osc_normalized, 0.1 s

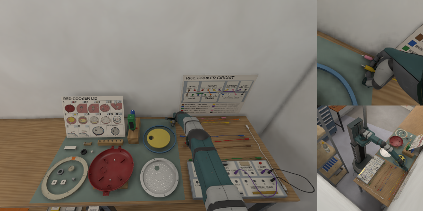R 819 152 -4, 2 21 -98, 99 -10 0, 10, tips 17 29 106, 18 64 108, 7 43 74. Base. Camera 23 182 883, 74 8 -66, 10 -99 0

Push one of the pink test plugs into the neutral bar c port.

[0.000, 0.000, 0.000, 0.000, 0.000, 0.000, 0.90, 0.000, 0.000, 0.000, -0.003, -0.014, 0.001, 0.000, 0.000, 0.000, 0.000, 0.000, 0.000]
